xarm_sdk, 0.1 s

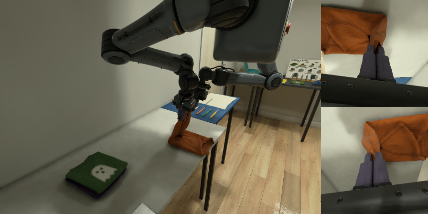R 252 -103 1022, 23 16 -96, -97 0 -23, 6. L 249 31 1023, 23 -15 -96, 97 3 23, 6. Base. Camera -101 665 1393, 56 -73 -40, -80 -60 -3
right.set_servo_cartesian([252.3, -103.1, 1022.5, -166.4, 8.7, -87.8])
right.set_gripper_position(56)
left.set_servo_cartesian([249.4, 30.5, 1023.1, 166.7, 8.9, 89.9])
left.set_gripper_position(56)
base.move(0.0, 0.0, 0.0)

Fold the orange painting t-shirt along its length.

right.set_servo_cartesian([226.2, -103.2, 1008.4, -164.6, 9.0, -87.5])
right.set_gripper_position(68)
left.set_servo_cartesian([222.2, 29.5, 1008.6, 164.7, 8.6, 89.7])
left.set_gripper_position(65)
